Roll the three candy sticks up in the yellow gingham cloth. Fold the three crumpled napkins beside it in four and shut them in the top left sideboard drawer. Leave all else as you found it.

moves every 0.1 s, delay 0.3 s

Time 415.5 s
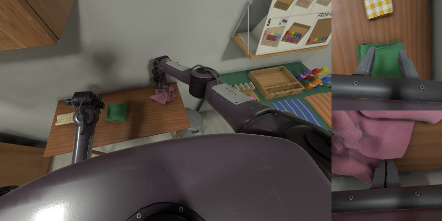C563 R486674389494596527402500480002e533577316 L402647329469590531505469595040e422620223 E488563

L523491518523495487500e478488493
L525489517522496483500e480487494
L529490514520497480500e480487495
L532492509518499477500e480486495
L534493503515500475500e481485495
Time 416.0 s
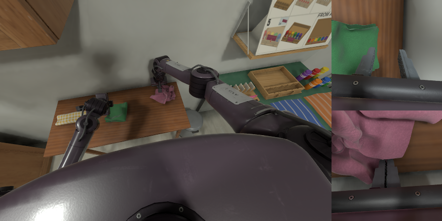C563 R486674389494596527402500480002e533577316 L414644339474574562490434574040e404611217 E488563

L536495498511501474500e481484496
L536496494507502473500e482483497
L535498489504503473500e483483498
L534499485501503473500e484483498
L532500481498504474500e485484499
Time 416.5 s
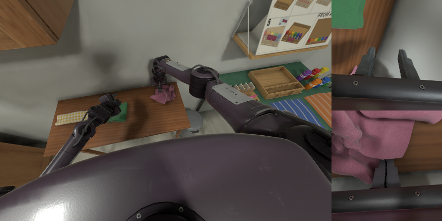C563 R486674389494596527402500480002e533577317 L430641342499560580460427555040e395604214 E488563

L530501479496504475500e486484499
L527501478494503477500e488485500
L523500478493503479500e490486501
L520501479492503482500e491488501
L518501480492503484500e493490501
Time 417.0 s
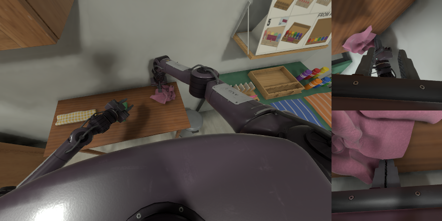C563 R486674389494596527402500480002e533577317 L449641332535551578431458559040e386592212 E488563

L515500482493503486500e494491501
L512500484493502489500e495492501
L509500487494501492500e496494501
L507499490496501494500
L504500494498501496500
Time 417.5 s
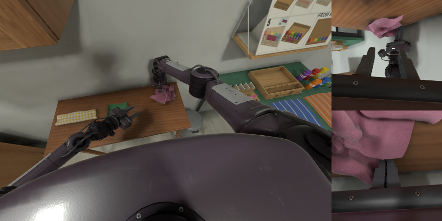C563 R486674389494596527402500480002e533577317 L458641323553548570425488565040e382587212 E488563

L502500498
hold
hold
hold
hold
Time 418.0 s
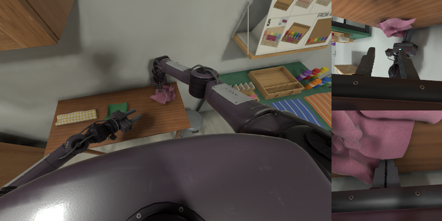C563 R486674389494596527402500480002e533577317 L461642318559547566426500567040e381585212 E488563

hold
L502500500
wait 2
R503492497501498500500 L501499499
R503482496503497501500
R503476497504497502500e532490511
R502475495504496502500e526488509
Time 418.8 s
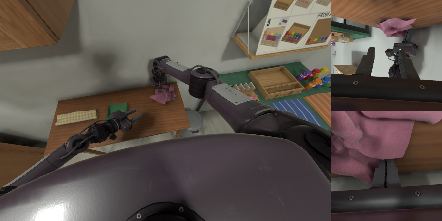C563 R486674389494596527402500479002e533577317 L461642319559547566426500567040e381586212 E488563

R502475493504496501500
R502475493504497501497
R502475493504497501500
R503474493505496501500
R503474492506495502505
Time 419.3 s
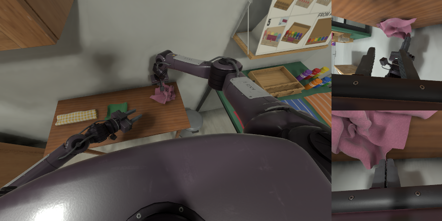C563 R486659387490593535404500472001e553571322 L461641318559547566426500567040e381585212 E488563

R503472491507495504500
R504470489508495504500
R505470487508495504500e529489497
R505470485508495504500e528488496
R505469484508494504500
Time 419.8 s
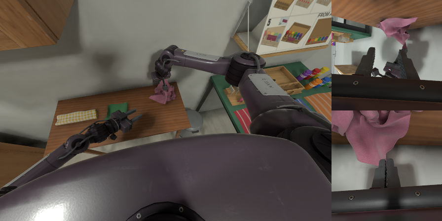C563 R487646383483588544406499465001e565568322 L461642318559547566426500567040e381585212 E488563

R505469483508494504500
R506469483508495504500
R505470482509495504500
R504471482509494503500
R503473482508494504500e522491489
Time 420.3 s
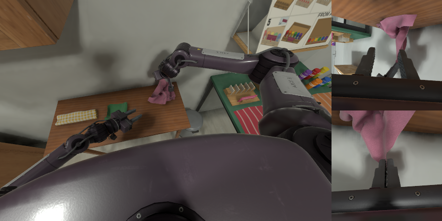C563 R490629374471579554411499455001e581562319 L461641318559547566426500567040e381585212 E488563

R503473481507495505500
R503474480508495506500
R502474480508494506500
R503474480508494506500
R503474480508495506500
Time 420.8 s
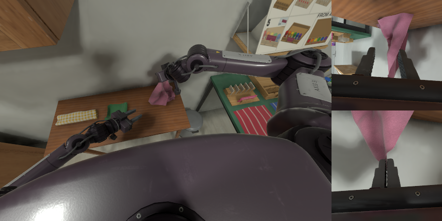C563 R492614365460567562416499446001e595558313 L461642319559547566426500567040e381586212 E488563

R503475479508495506500
R503476478508494506500
R503477477508494506500
R503479478507495505500
R502486486504497503500
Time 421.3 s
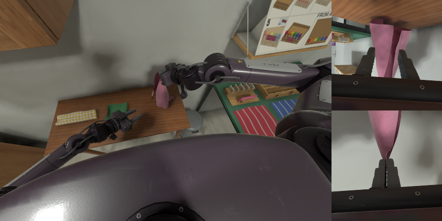C563 R493600354446552567422499438001e607557303 L460642319559547566426500567040e381586212 E488563

hold
hold
hold
hold
hold
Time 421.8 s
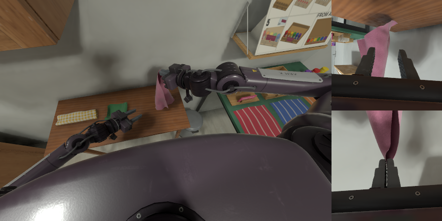C563 R494593347439543567426500433001e614556295 L460642319559547566426500567040e380586212 E488563

hold
R500500498
hold
hold
hold
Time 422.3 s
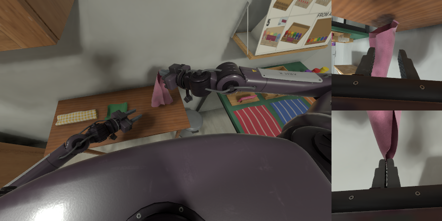C563 R494593347440543567426500433001e614556295 L460642319559547566426500567040e380586212 E488563

hold
hold
hold
hold
hold
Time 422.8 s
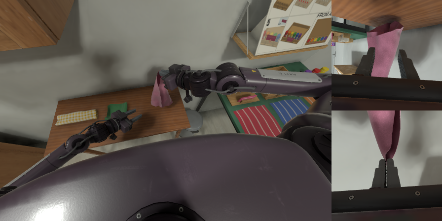C563 R494593347440543567426500433001e614556295 L460642319559547566426500567040e381586212 E488563

hold
hold
hold
hold
hold
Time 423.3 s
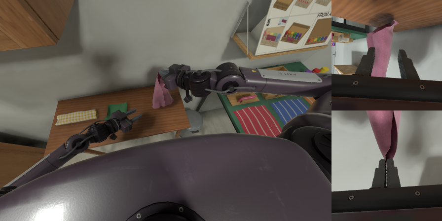C563 R494593347440543567426500433001e614556295 L460642319559547566426500567040e381586212 E488563

hold
hold
hold
hold
hold
